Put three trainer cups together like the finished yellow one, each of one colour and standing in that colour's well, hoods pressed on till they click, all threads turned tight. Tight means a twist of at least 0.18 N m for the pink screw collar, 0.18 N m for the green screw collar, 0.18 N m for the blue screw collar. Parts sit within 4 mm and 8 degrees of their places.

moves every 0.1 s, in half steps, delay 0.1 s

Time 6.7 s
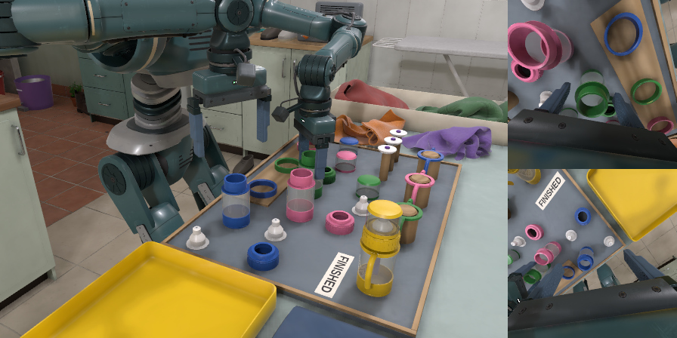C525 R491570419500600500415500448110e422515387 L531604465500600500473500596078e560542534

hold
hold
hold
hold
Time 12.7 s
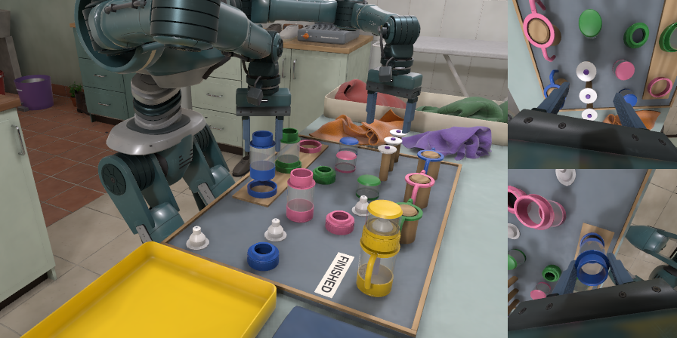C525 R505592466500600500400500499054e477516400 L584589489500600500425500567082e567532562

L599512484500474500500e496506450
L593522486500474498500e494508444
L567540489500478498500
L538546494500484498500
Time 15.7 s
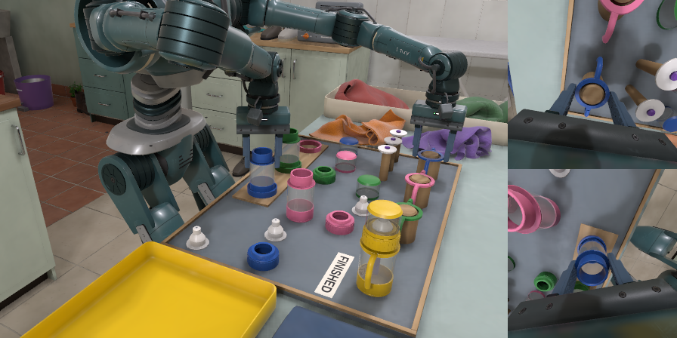C525 R505602467500600500400500498062e480522401 L605607485500600500412500548059e564540548

hold
R500498500 L500496500
R500482500 L500482500
R500462498 L500462500
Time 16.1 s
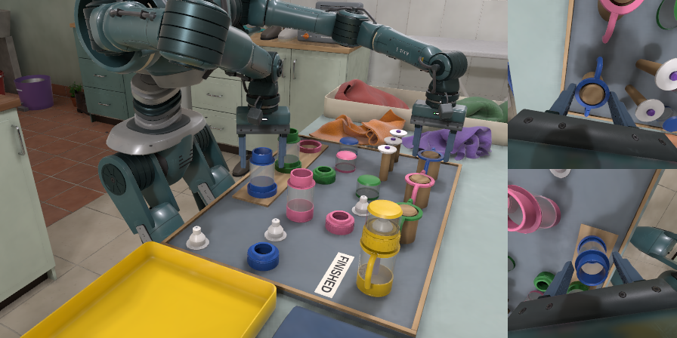C525 R505601467500600500400500498072e479521401 L605606485500600500412500548059e564539548

R504440490500502498500 L498434500
R509426476500506500500 L494412498500498500500
R518438447500512500500e447462476 L478406491500496500500
R526460419500516500500e435476471 L457416484502496500500
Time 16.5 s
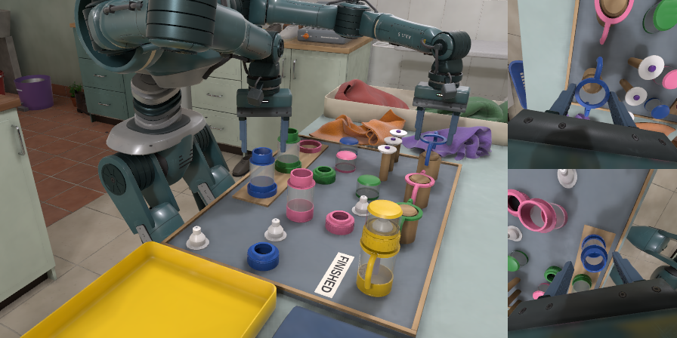C525 R506588463500600500400500501072e472513397 L604591485500600499412500547059e565532550

R530474405500516500500 L433444475502496500500
R532476401500518500500 L413470468500496500500
R532476401500518500500 L403492468500496502500
R530476401498518500500 L401502470500496502500
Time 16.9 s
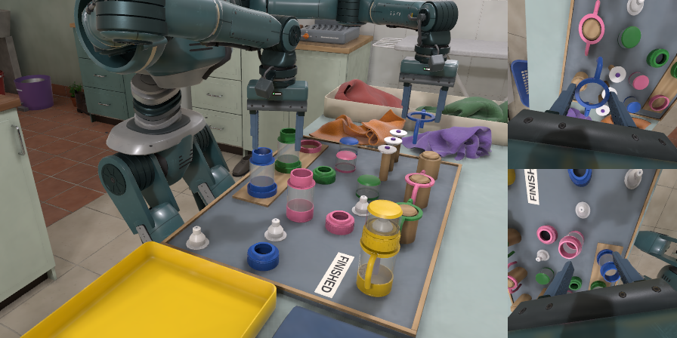C525 R512582445500600500401500513072e461512392 L591580480501600500411501545059e566528551

R532478401498518500500 L399510472
R532478403500518500500 L397510475500498500500
R532476403500516500500 L399508478500496500500
R532476403498516500500e494492500 L397508479500496502500
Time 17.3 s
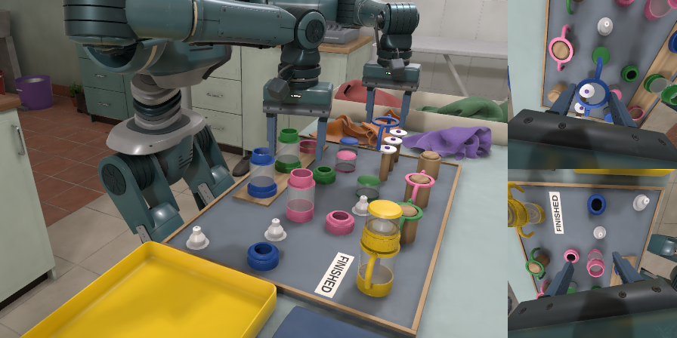C525 R519577424500600501403500526072e453513389 L569581473500600500410500543059e565529549

R532476401498518500500e502490502 L397508481500496502500
R532476403498518500500 L399508486
R530478403498518500500 L398508488500496500500
R530480407498516500500 L396506487
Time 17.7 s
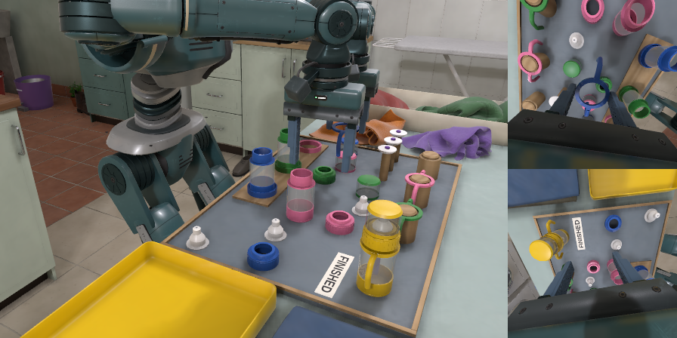C525 R527571400500600500408500540072e453512390 L543583469500600500408500540059e563531541

R523494429500512500500 L394506489500496502500
R516508457500508500500 L396506491500496502500
R509508478498504500500 L396508493500496500500
L400510494
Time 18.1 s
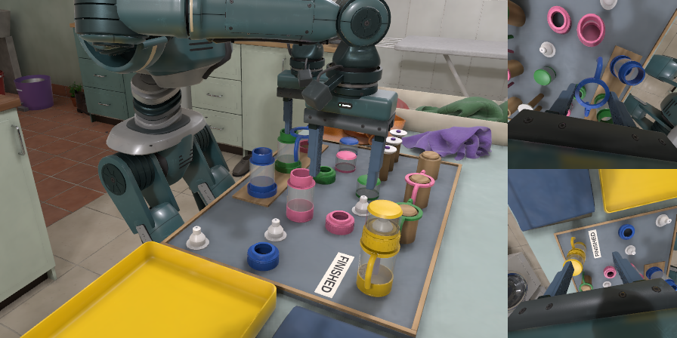C525 R532570386499600501412499547072e457513391 L520585467500600500407500537059e559532530

L418514494500498500500
L440518495
L470514499500498502500
L490508500
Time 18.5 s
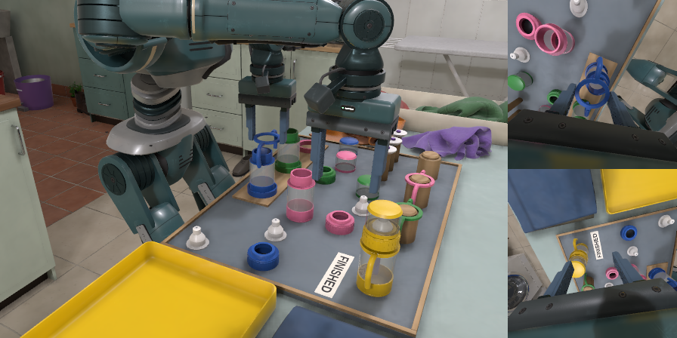C525 R532570386500600500412500547072e457513391 L504588466500600500407500536059e554534522

hold
hold
hold
L500522504
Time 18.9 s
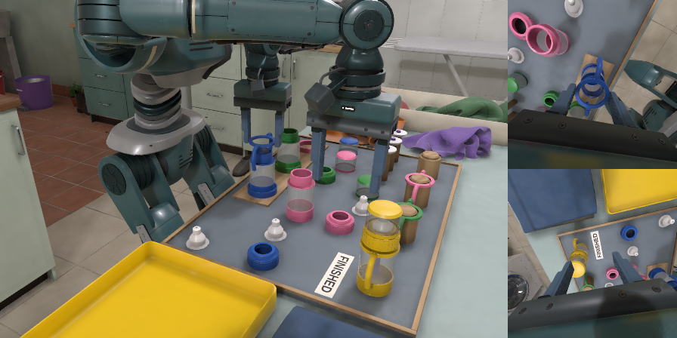C525 R532570386500600500412500548072e457513391 L504589466500600500406500535059e554535522

L498542506498500500500
L498538504
L498526500
L498522500
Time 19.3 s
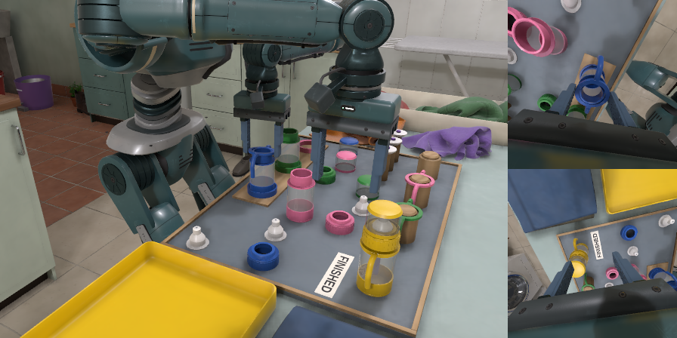C525 R532570386500600500412500548072e457513391 L503596466500600499406500535060e554538523

L500522502
L500524502
L498520500502500500500
L500514500
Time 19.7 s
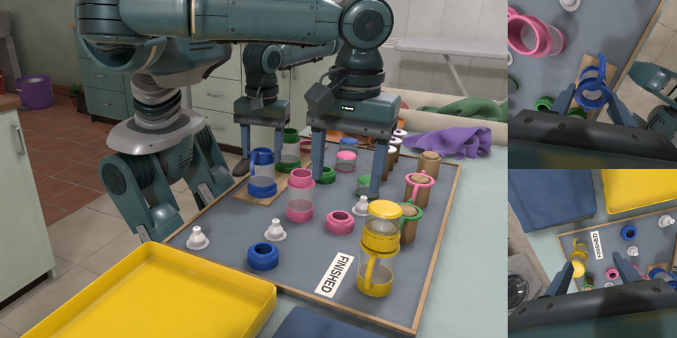C525 R532570386500600500412500548072e457513391 L503598466500600499406500535060e554540523

L500510502502500500515
hold
R500500500 L500508500500500500500
hold
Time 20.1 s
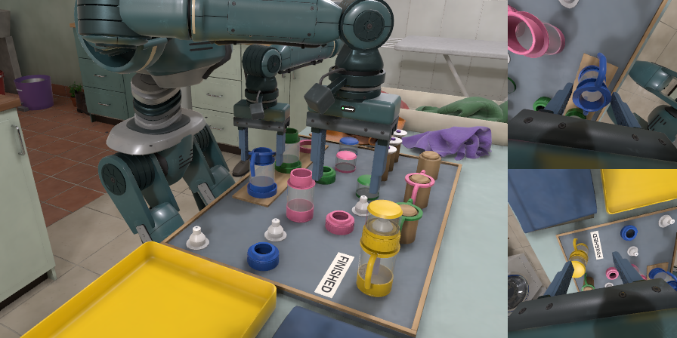C525 R532570386500600500412500548072e457513391 L503600466500600500406500535075e554540523

L500496500
L500482500
L500466498
L509448488500506500500
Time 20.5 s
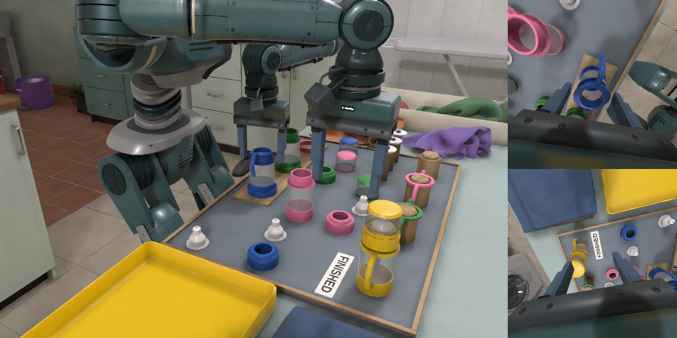C525 R532570386500600500412500548072e457513391 L503596466500600500406500535075e554538522

L519438475500512500503
L538456452500516500500
L553482430500520500500
L559500423500522500500
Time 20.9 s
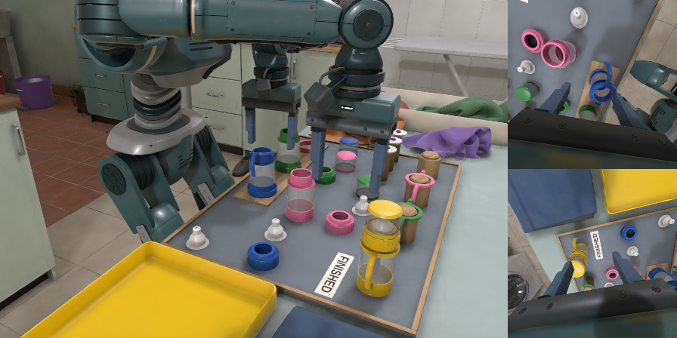C525 R532570386500600500412500548072e457513391 L511587456500600500411500546078e553533520

L557506424500522500500
L547514438500518500500
L536518456500512500500
L519516477498506498500
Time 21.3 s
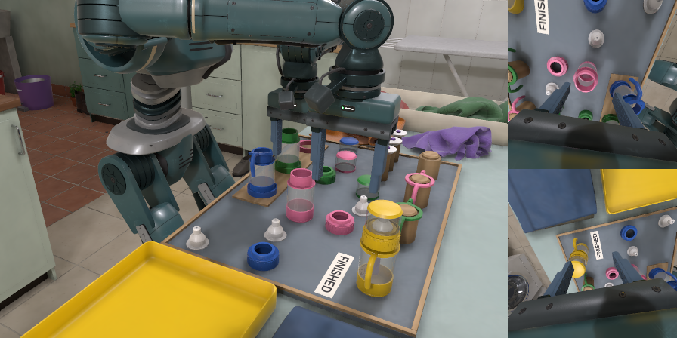C525 R532570386500600500412500548072e457513391 L522589443499600500418499557078e548533514

L506510492
L500504500
L500500502500500500500
L500500500
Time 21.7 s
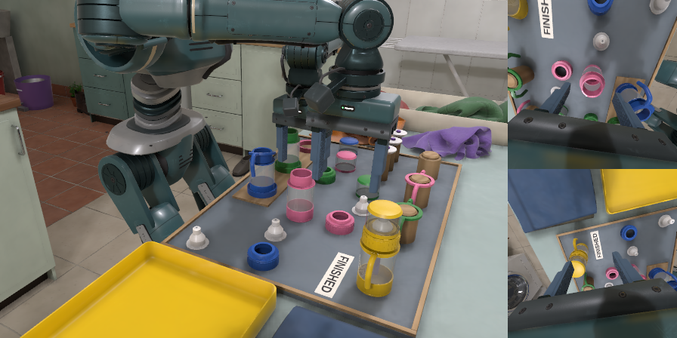C525 R532570386500600500412500548072e457513391 L522591442500600499419501558078e548534513

hold
L498504500
L500524500
L500546500
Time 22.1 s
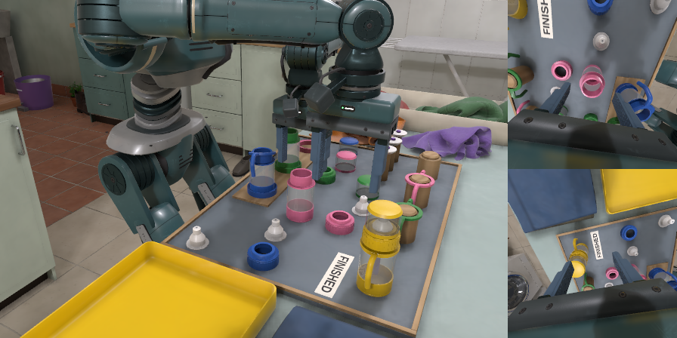C525 R532570386500600500412500548072e457513391 L522593442500600500419500558078e548535513

L500558500
L500554498
L500536500
L500516500
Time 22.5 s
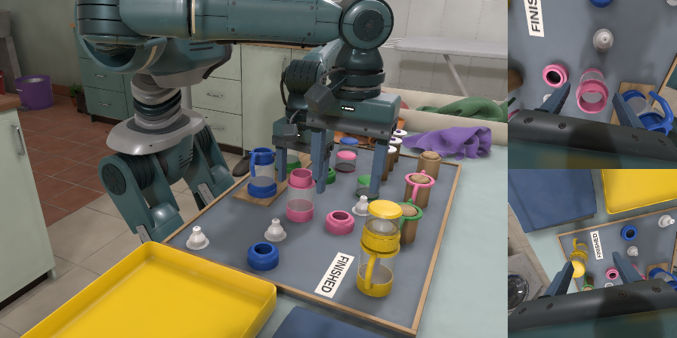C525 R532570386500600500412500548072e457513391 L522603442500600500419500558078e547540513

L500506500
L500502500
hold
L500498500500500500472
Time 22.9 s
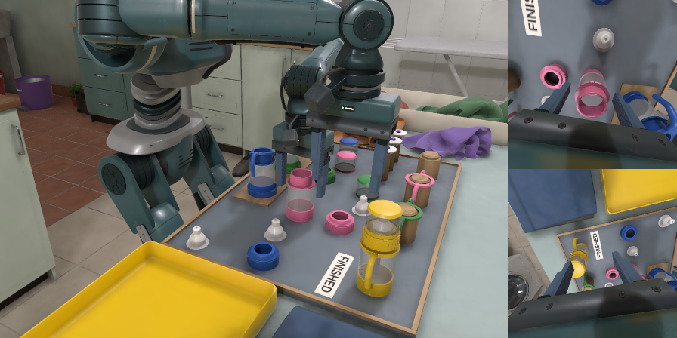C525 R532570386500600500412500548072e457513391 L522604442500600500419500558078e547540513

hold
hold
hold
hold
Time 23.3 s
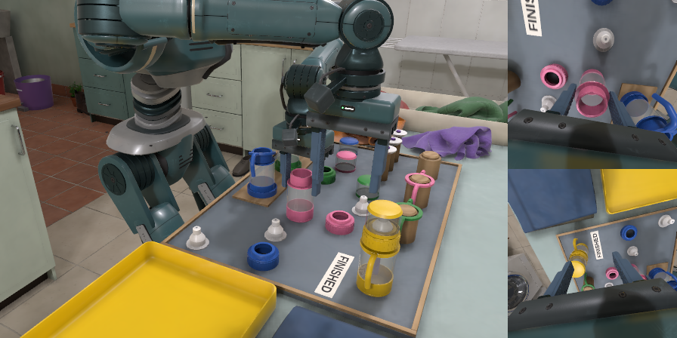C525 R532570386500600500412500548072e457513391 L522604442500600500419500558055e547540513

hold
L500498500
L500482500
R502500502500500500510 L504462504
R512498511 L521446521
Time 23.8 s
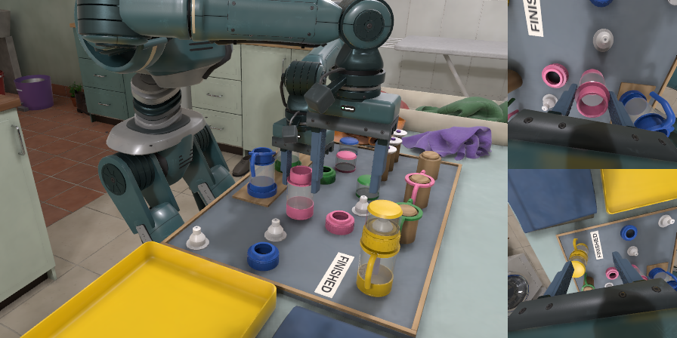C525 R532570386500600500412500548072e457513391 L523600442500600500419501558055e547538513

R525498523 L538440542
R544510542 L553454562
R558524555 L561476577
R563532561 L558490587
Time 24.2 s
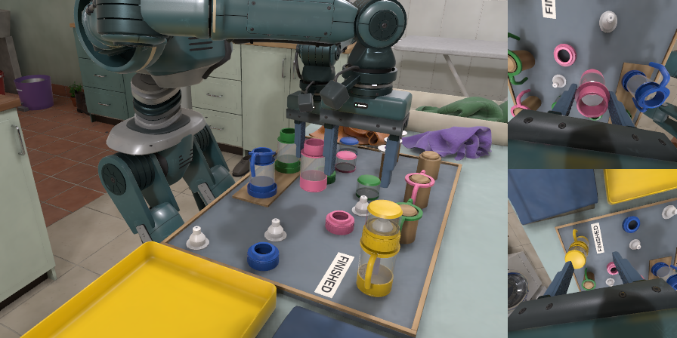C525 R541573394500600500412500547076e466513394 L533591455500600499419501558055e557533527

R565536561500502498500e567506533 L552494590
R565536561e564508537 L542494594
R563534561e568516541 L534494598
R563534561e566524545 L522496601
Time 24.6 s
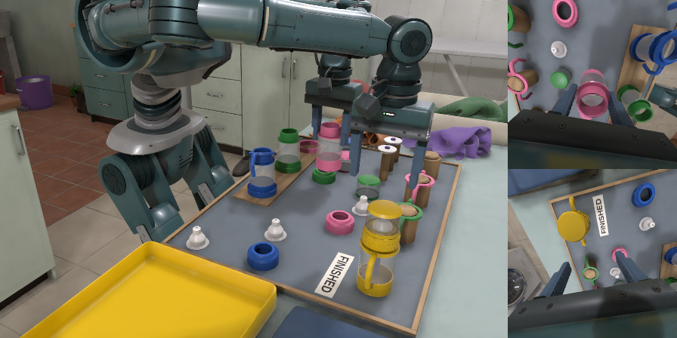C525 R555580408500600500412500548082e480516402 L543589475500600499419501558055e565532548

R563538561 L512496603
R560546557 L502496602
R552554548 L496496602
R535556534 L489498604
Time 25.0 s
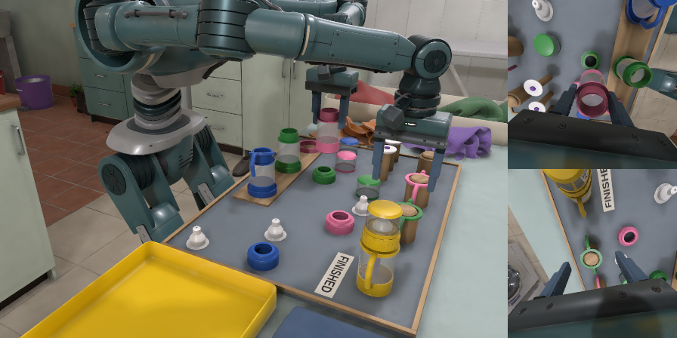C525 R568591420500600500412500548082e494523414 L544588498501600499419501558055e566531571

R519548517 L483498603
R508530504 L480500601
R502514500 L478506597
L483520575
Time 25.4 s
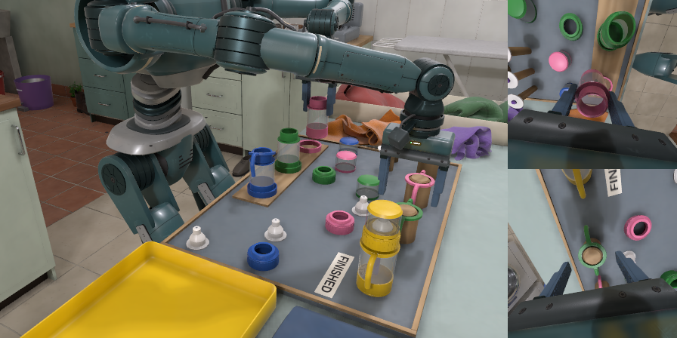C525 R570598423500600500412500548082e497528417 L539588520500600499419501558055e561531593

L488530552
L495522526
L498510506
hold
